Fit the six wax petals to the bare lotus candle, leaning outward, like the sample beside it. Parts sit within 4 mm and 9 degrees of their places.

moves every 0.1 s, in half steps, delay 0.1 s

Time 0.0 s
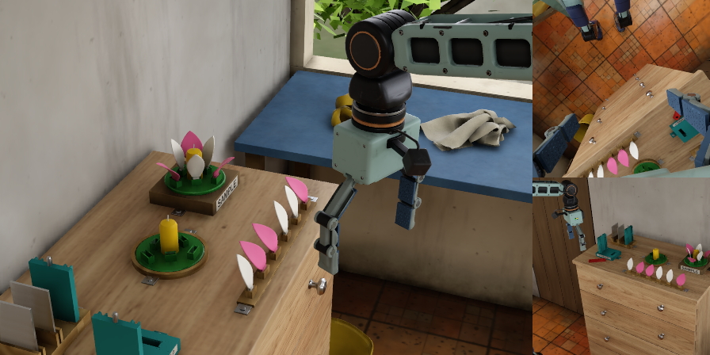C530 R537650468501600500426500432138e598567406

hold
B503499500
B511496500
B522491500
B533486500
B542483501
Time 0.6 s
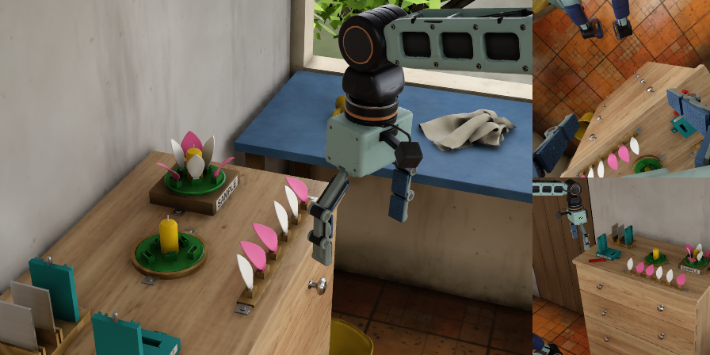C530 R535650474500600500426500432138e596567410

B550480501
B555478501
B557477501
B558477501
B559476500
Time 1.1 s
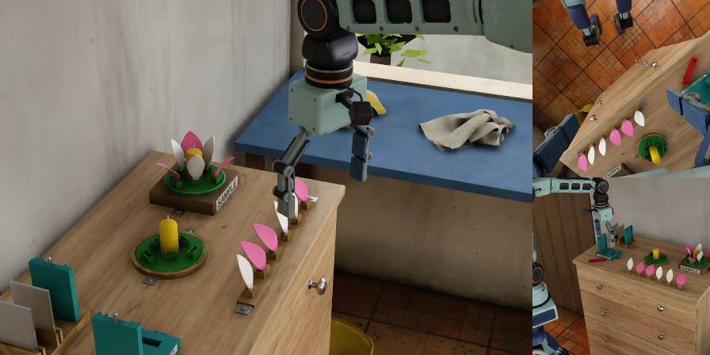C530 R523650503500600500427500432138e585567438

B556477500
B549480501
B543483501
B533487500
B524491500
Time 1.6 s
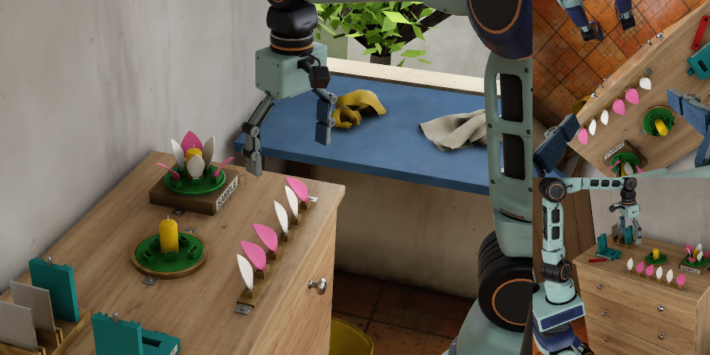C530 R513651529501600499427500432138e574567467

B513495500
hold
hold
hold
hold
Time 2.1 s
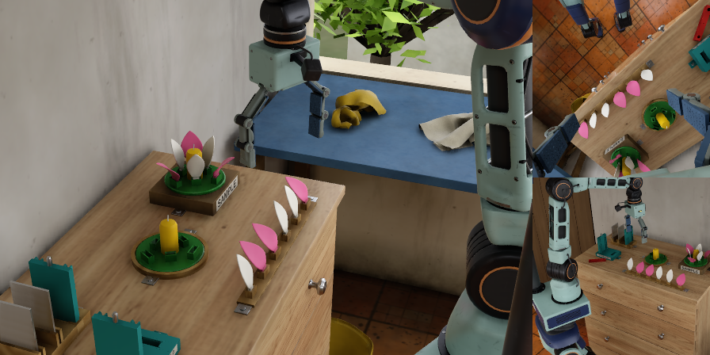C530 R511650536501600500427500432138e571567474

hold
hold
R495508495500500500460
R490518488500498500460
R482532478500490500460
R472546473500482500460
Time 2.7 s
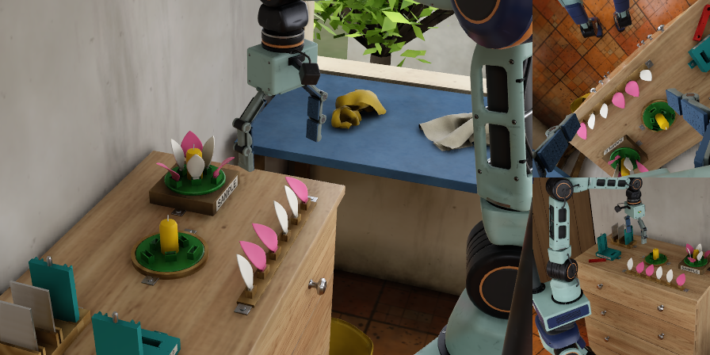C530 R509652535501600500427500432133e571567474

R465560467500470500460
R462572461500458500460
R462580461502454502460
R466582465502458502460
R474578473500470500500
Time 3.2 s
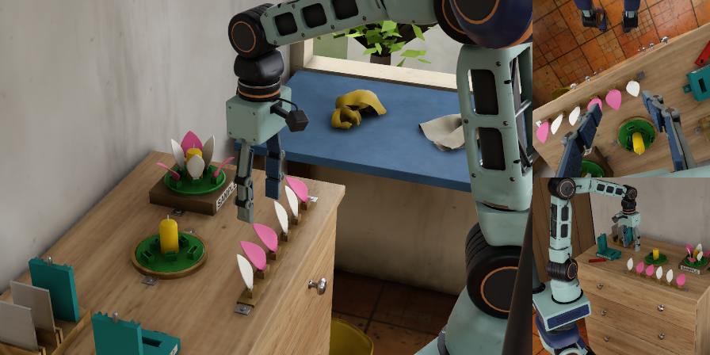C530 R500670525500600500452500412064e565568474

R485564483500486500500
R494546491
R496526497500500502500
R500514500
R500504500
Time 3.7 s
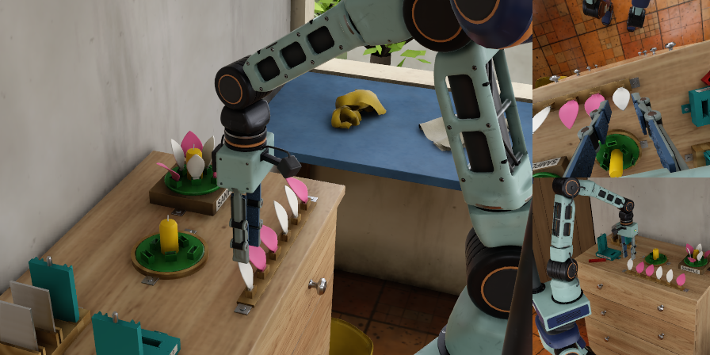C530 R496685521501600500465500406039e557570475

hold
hold
R500508500500498500500
R502520500
R502534502
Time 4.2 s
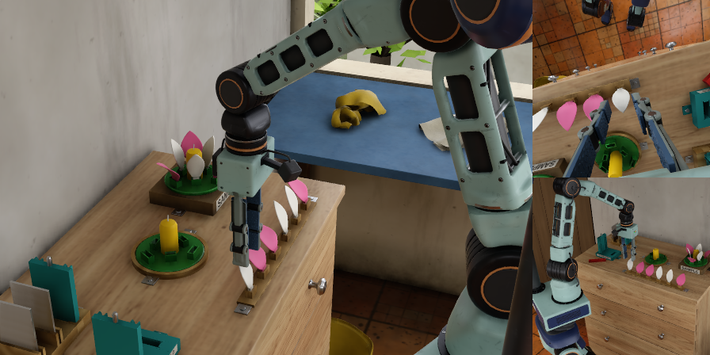C530 R496687521500600500465500406039e556571475

R500542500
R498542500
R500536500
R502524500
R500514500
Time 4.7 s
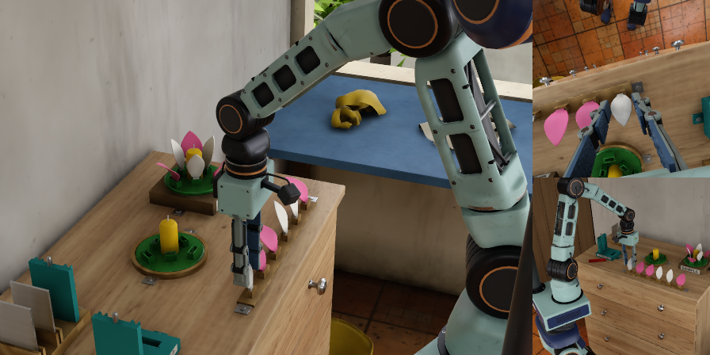C530 R496697521500600500466500406039e550573477

R500506500
R500502500
hold
hold
R500498500500500500494
hold
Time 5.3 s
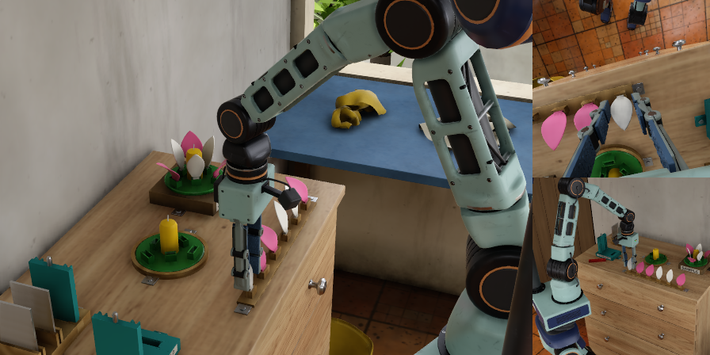C530 R497699521500600500465500406039e550573478

hold
hold
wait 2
R500494500
R500486500
R500468500
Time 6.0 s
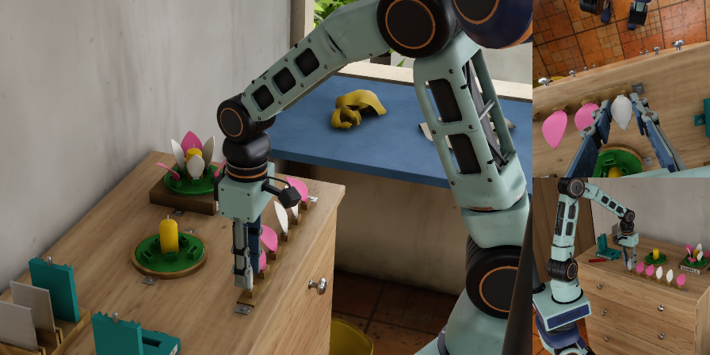C530 R497698521500600500466500406033e550573477

R498450502
R489450514500516500500
R474466532500540502500
R462486542500560502500e459516503
R461494546500572500500
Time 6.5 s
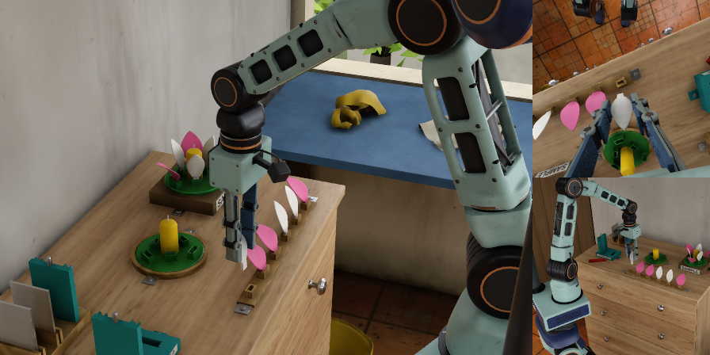C530 R493687526499600500447500415033e553572477

R464498540502574500500
R466500541502578500500
R469500537502578502500
R469500537502578500500
R469500535502578500500
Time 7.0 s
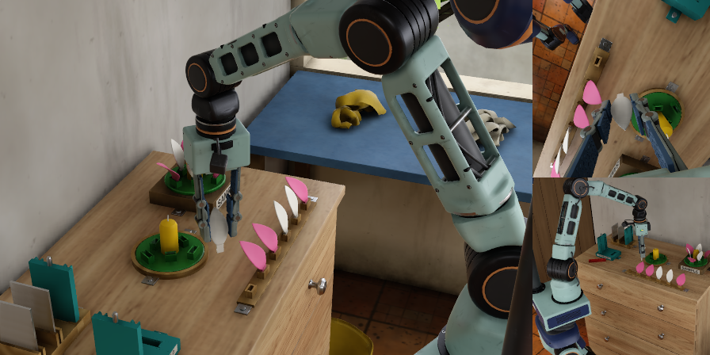C530 R483687537500600501404500472033e540578478

R469500535502578500500
R469500537502578500500
R469502539502578500500
R466502541502576500500e452542510
R466502541502568500500e453546514
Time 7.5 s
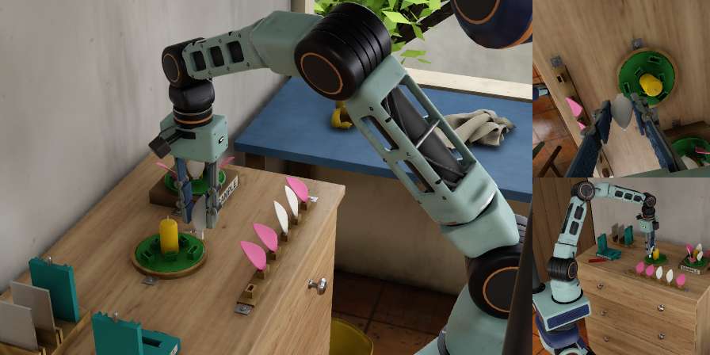C530 R475687547503600502410501544033e527587480

R469508539502558500500e458546519
R474516534500544500500
R479520525500528502500
R490522510502512502500
R498518502
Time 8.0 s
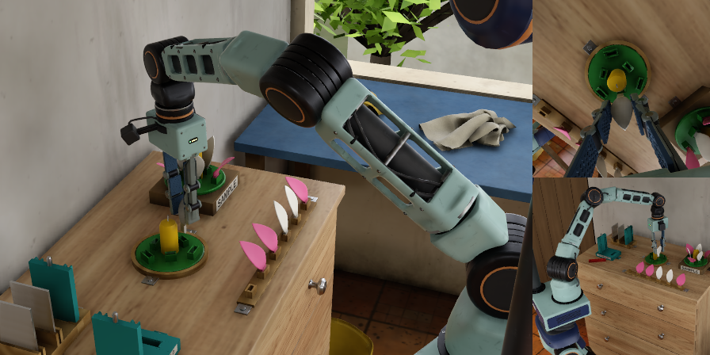C530 R467690556504600501436501577033e516599486

R500508498
hold
hold
hold
R500502500500502502500
R500506500
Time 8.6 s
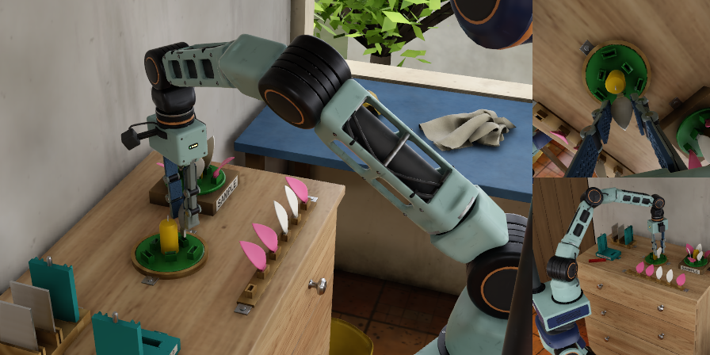C530 R467692556503600502436500577033e516599486

R500510500498502502500
R500512500
R500514500500500500500
R500516500
R500516500
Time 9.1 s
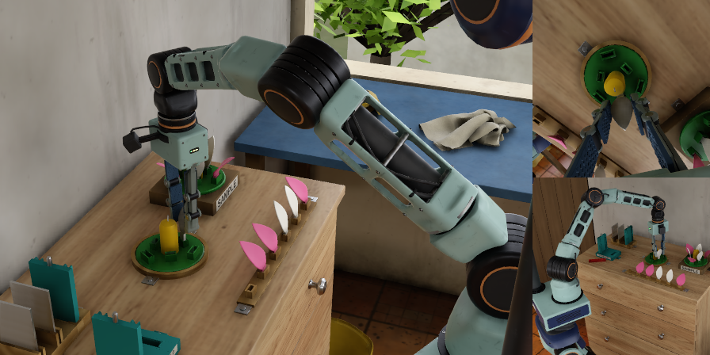C530 R467695556502600501438500578033e515600486

R500512500
hold
hold
R500502500500500500505
hold
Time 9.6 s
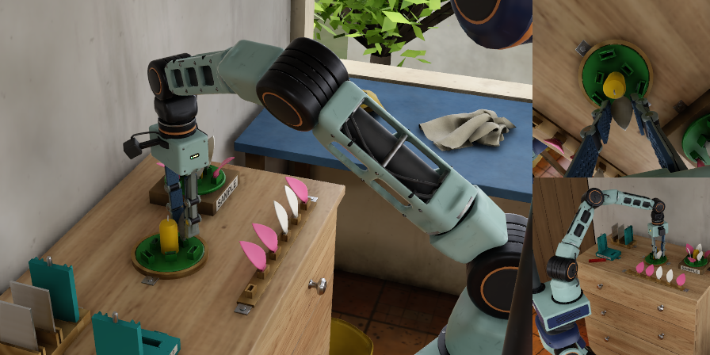C530 R467697556502600501437500578033e515601486

hold
hold
R500498500
hold
R500494500
R500484500
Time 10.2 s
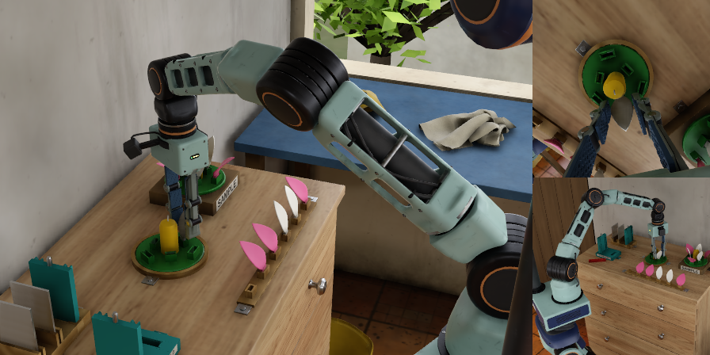C530 R467697556502600501437500578038e515601486

R500466500
R500446500
R510434502500488500500
R528432503500468500500
R543440508500448500500
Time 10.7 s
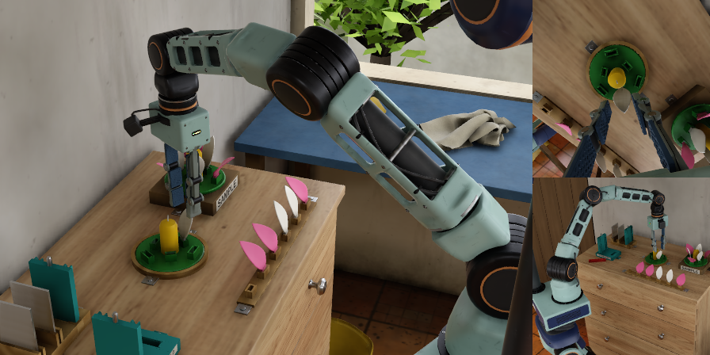C530 R469684556501600502432500574038e518597486

R555460510500432500500
R559482513498424500500
R557490510498422500500e539470507
R551494509500422498500
R549498509500420498500
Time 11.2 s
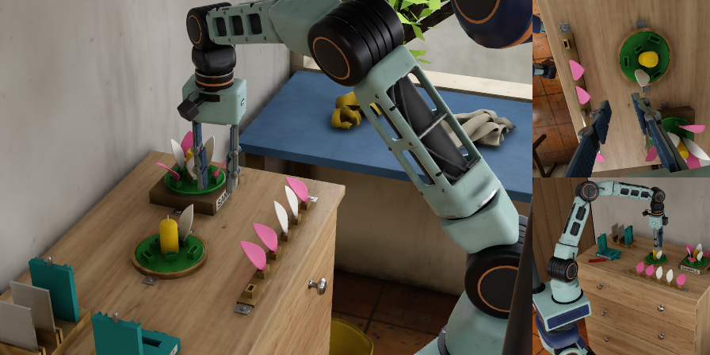C530 R484676559500600501401499516038e531585487

R551500509498420498500
R553500511498420498500
R551502509500422500500
R555504510500420500500
R557508510500422498500
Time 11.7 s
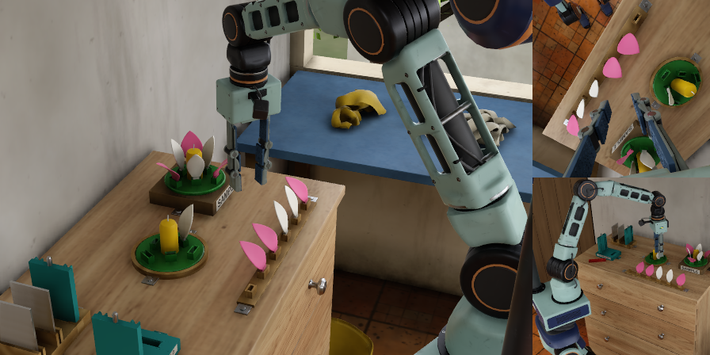C530 R496676561499600501413500450038e542579490

R555514510500426498500
R549520509500438498500
R541528507500454498500
R528532505498470498500
R514530502498486500500
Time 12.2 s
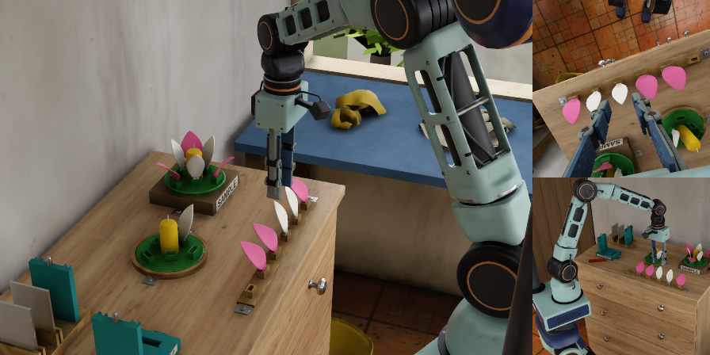C530 R511682563500600500461500408038e550576492

R504520501500496500500
hold
hold
hold
R500500500
R500504500
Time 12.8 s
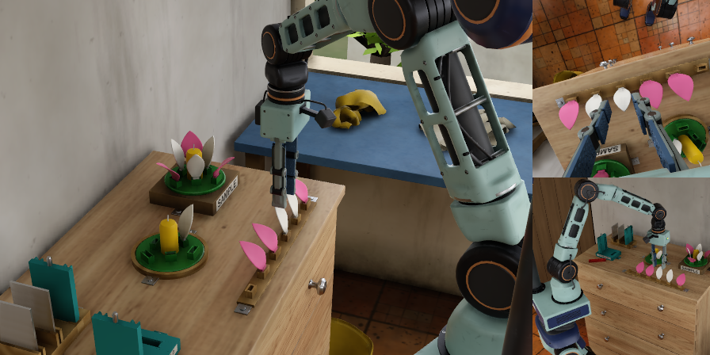C530 R512685563500600500465500406038e550577494

R498512500
R498524498
R498534498
R500536500
R500532500
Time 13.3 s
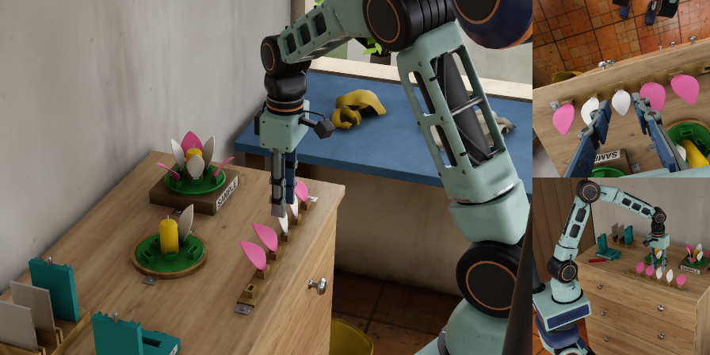C530 R512691563500600500465500406038e548578495

R500524500
R500516500
R500510500
hold
hold
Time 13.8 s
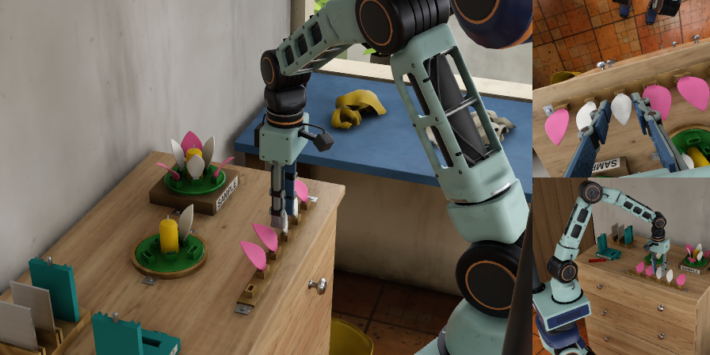C530 R512696563500600500465500406038e546580497

hold
R500498500502500500495
hold
R500498500
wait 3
R500494500
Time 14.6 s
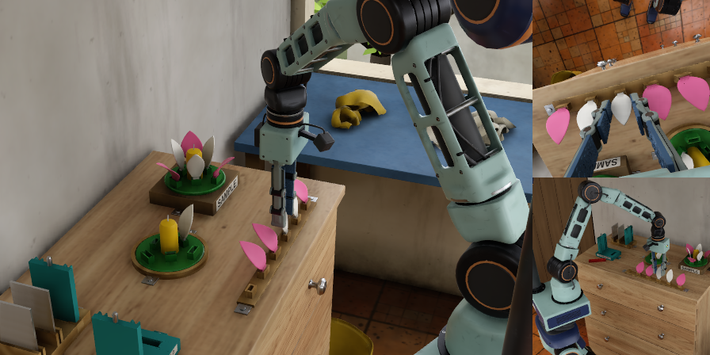C530 R512696563500600501465501406034e547579496

R500484500
R500466500
R500444500e511488482
R490426498
R469414492
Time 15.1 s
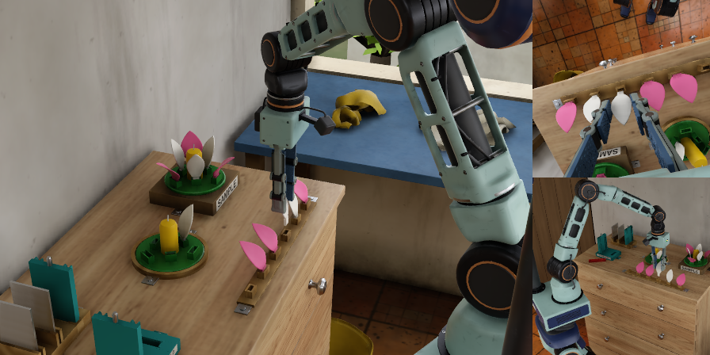C530 R512686563500600501465501406034e549577494

R437428489
R397466484500500502500
R368494478
R364504478500500502500
R368502478
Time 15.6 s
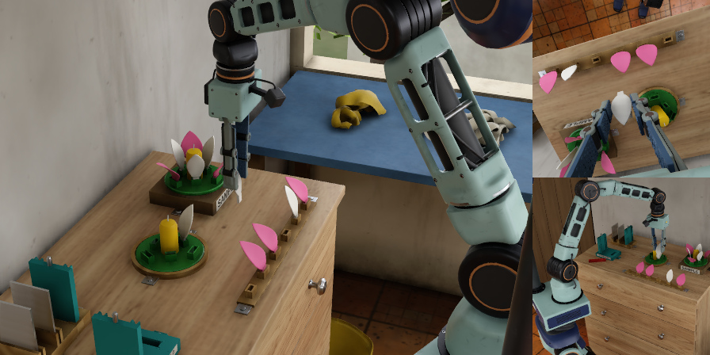C530 R487674559499600501465500406034e543580492

R366500478501500504500
R376510480
R394526481
R429546489
R468562496e472528499
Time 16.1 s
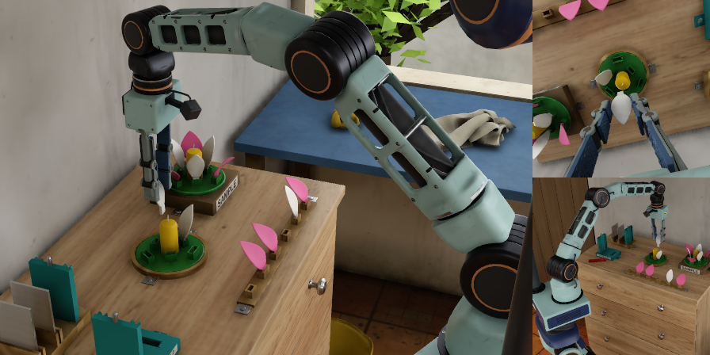C530 R455678554498600501465500406034e524595496

R494560499
R502544500
R502524502
R502510502
R502502500500502502500
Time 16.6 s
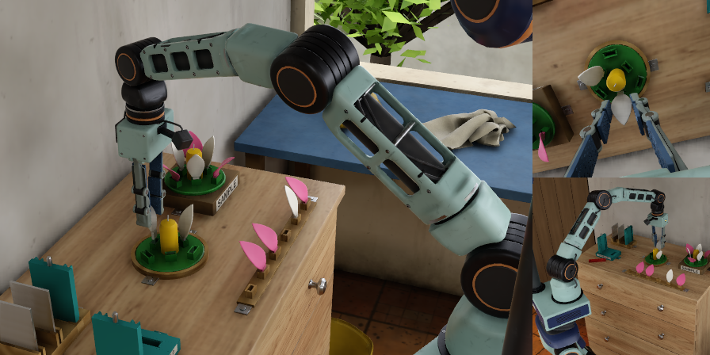C530 R453690553498600501465500406034e520599497

hold
hold
hold
R498502500502500498500
R498504500
R498510498
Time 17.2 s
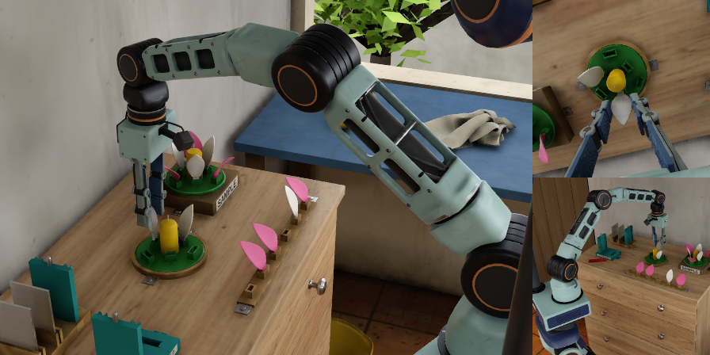C530 R453690553497600502464501407034e520599496

R500512500500498500500
R500514500
R500516500
R500516500
R500512500
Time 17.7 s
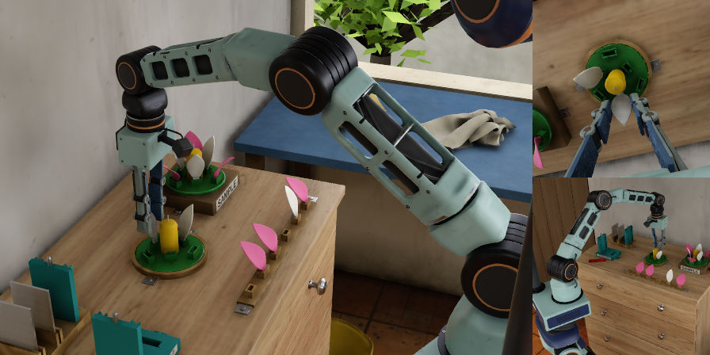C530 R453694553497600502465501406034e519600496

hold
hold
hold
R500502500500500500505
hold
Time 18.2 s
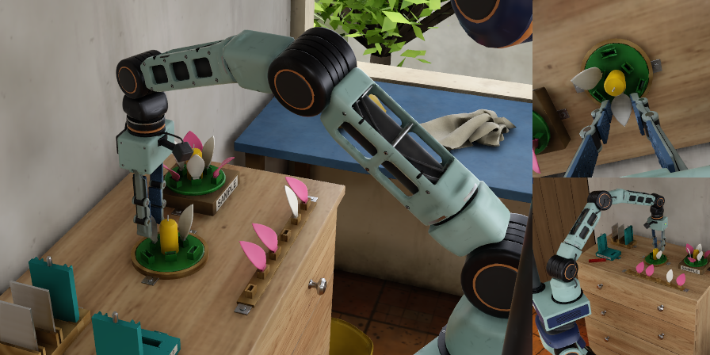C530 R453695553497600502465501406034e519600497

R500500500
hold
R500498500
hold
R500494500
R500486500
R500472500
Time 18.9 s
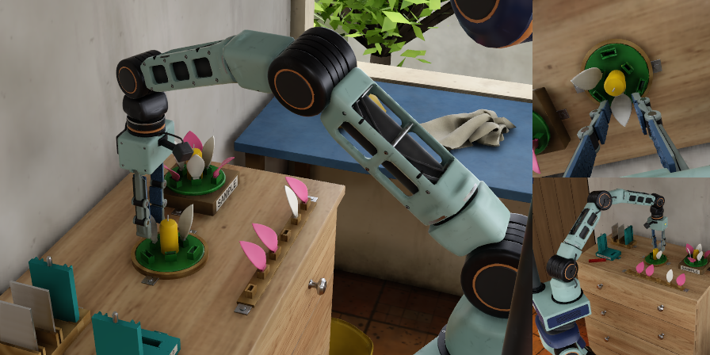C530 R453695553497600502465501406039e519600496

R500456500
R521452508
R555462522
R587476534
R605486539498500498500
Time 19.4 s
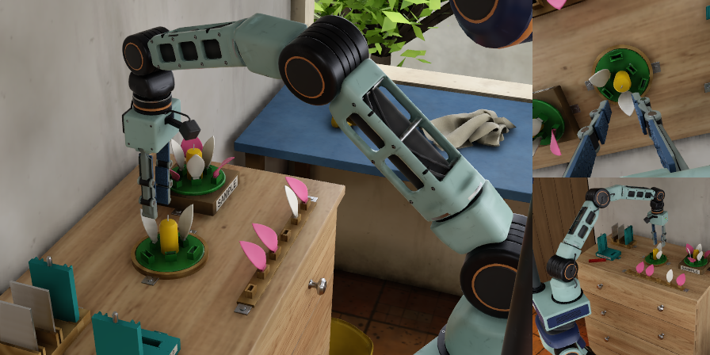C530 R458685555497600502465501406039e524595496

R613494541
R612498542498500498500
R614500543e541476507
R616500543499500496500
R607502539
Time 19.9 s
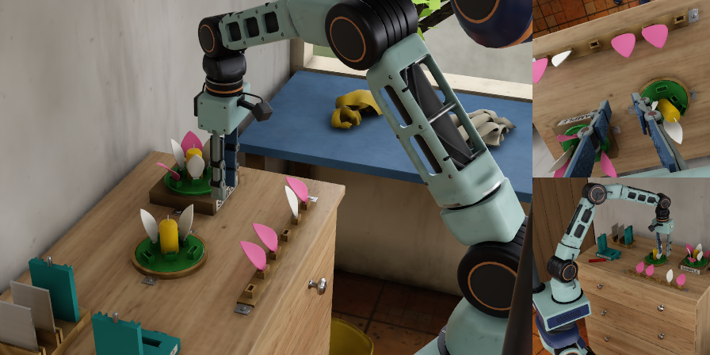C530 R488683567498600501465500406039e538584498

R599502538498500498500
R584504531498500498500
R567506524
R546510516
R525512510
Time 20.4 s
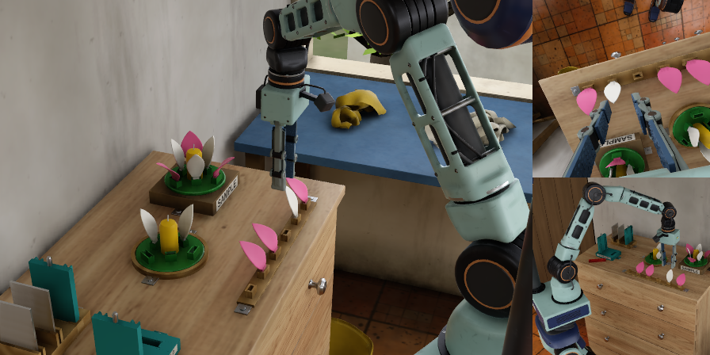C530 R514684576499600500465500406039e547581501

R509512504
R502506500
hold
hold
R500508500
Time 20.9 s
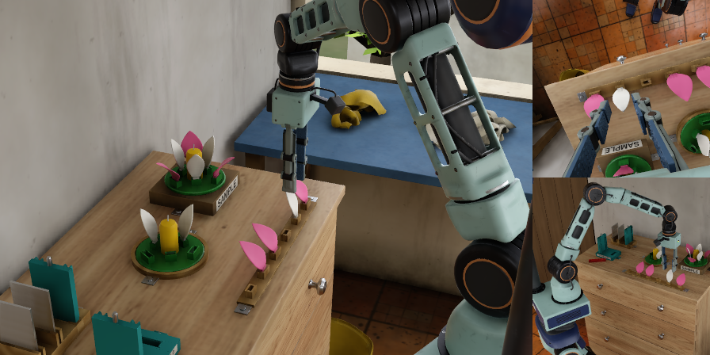C530 R517686577500600500465500406039e548581502

R500520500
R500532500
R500538502500498498500
R500538502
R500534500500500500500
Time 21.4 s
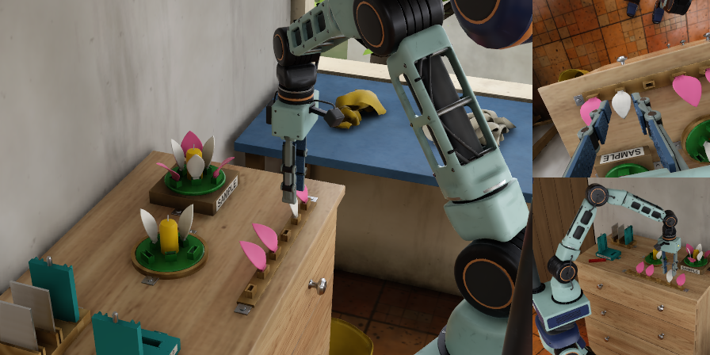C530 R517693577501600500466500406039e546583504

R502524500
R500514500
hold
hold
hold
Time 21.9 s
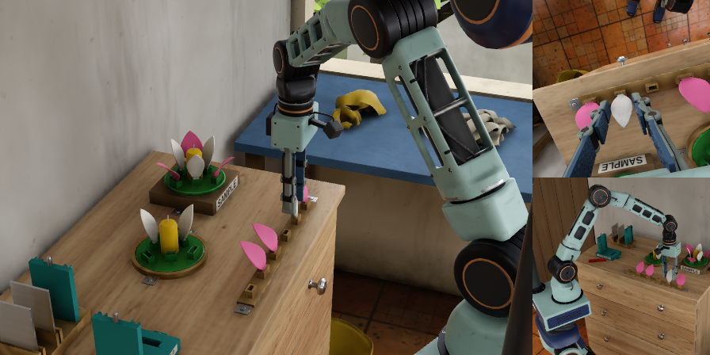C530 R517698577501600500465500406039e545584506

R500500500500500500494
hold
R500498500
hold
hold
hold
